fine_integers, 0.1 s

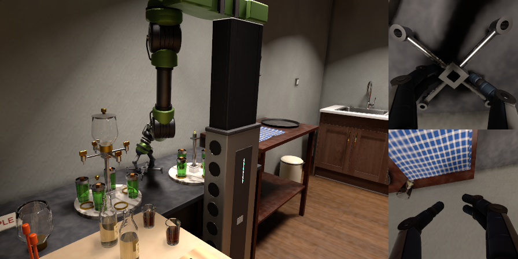R 305 -700 494, 50 -4 -87, 9 100 0, 34, tips 0 -26 146, 12 25 147, -12 25 146. L 425 93 32, -1 0 -100, 15 99 0, 58, tips 0 38 145, 12 -37 147, -12 -37 147. Base. Camera -770 919 608, 68 -70 -23, -71 -70 2
30495,-70028,49432,1144,26182,-299,3412,0,-2620,14554,1151,2486,14691,-1152,2519,14636,42459,9269,3202,-2322,-31253,13,5790,0,3820,14544,1151,-3670,14670,-1152,-3690,14693,0,0,0

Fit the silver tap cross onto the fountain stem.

30491,-70033,49426,1147,26167,-283,3437,0,-2683,14485,1152,2509,14723,-1151,2587,14646,42413,9221,2912,-2254,-31261,7,5793,0,3811,14602,1152,-3665,14673,-1151,-3723,14697,10,11,2
